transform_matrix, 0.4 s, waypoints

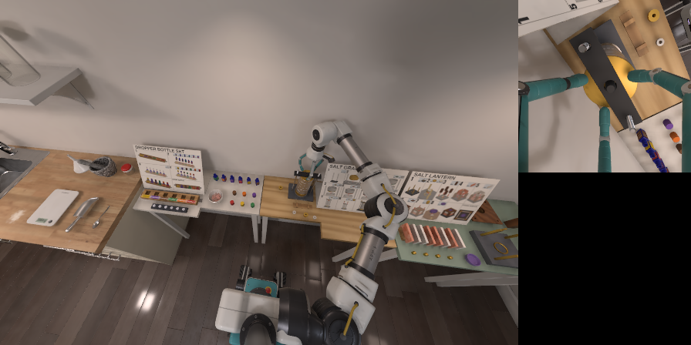R 657 -172 1085, 0 0 -100, -51 86 0, 56, tips 0 -31 199, 35 20 200, -27 15 200. Base. Camera 77 4 1875, 56 9 -82, 16 -99 0
matrix: -0.862 -0.507 0.000 0.657 -0.507 0.862 -0.001 -0.172 0.000 -0.001 -1.000 1.085; gripper: 0.056; thumb: 0.000 -0.031 0.199; index: 0.035 0.020 0.200; middle: -0.027 0.015 0.200
base: 0.000 0.000 0.000

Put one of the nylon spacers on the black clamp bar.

matrix: -0.870 -0.492 0.003 0.613 -0.492 0.870 -0.001 -0.173 -0.002 -0.002 -1.000 1.111; gripper: 0.037; thumb: 0.000 -0.024 0.199; index: 0.021 0.013 0.200; middle: -0.021 0.012 0.199
